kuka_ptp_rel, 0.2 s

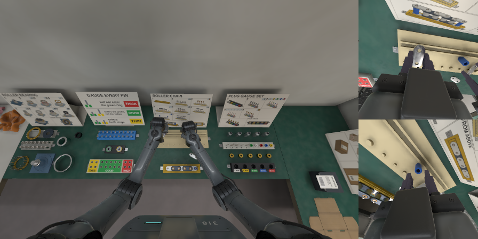R joints 6 -5 -27 76 15 -84 -48, 426 -53 79, 0 0 -100, 87 -50 0, 34. L joints 6 -3 -18 78 13 -85 3, 451 122 84, 0 0 -100, -3 -100 0, 28. Torso joints 643. Base. Head 0 69. Camera 216 0 950, 36 0 -93, 0 -100 0

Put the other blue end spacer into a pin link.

R: PTP_REL {A1 0.36, A2 -0.23, A3 0.09, A4 -0.60, A5 -0.08, A6 0.20, A7 0.04}
L: GRIP(0.0)
